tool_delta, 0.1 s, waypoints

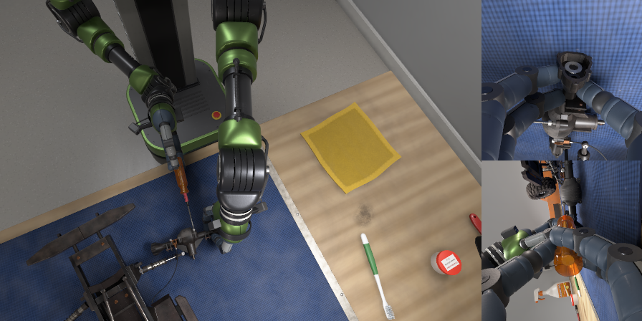R -110 663 244, 30 12 -95, -1 99 12, 1, tips 0 -10 144, 12 -1 143, -12 17 145. L -19 694 104, -32 95 1, 31 12 -94, 9, tips 0 21 144, 12 -8 144, -12 -3 145. Camera 722, 6 93 36, 100 -6 0

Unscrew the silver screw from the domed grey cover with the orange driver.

R501501499500500484499t500528483i500497499m500460474 L500499501500500501491t500467484i500535474m500520489
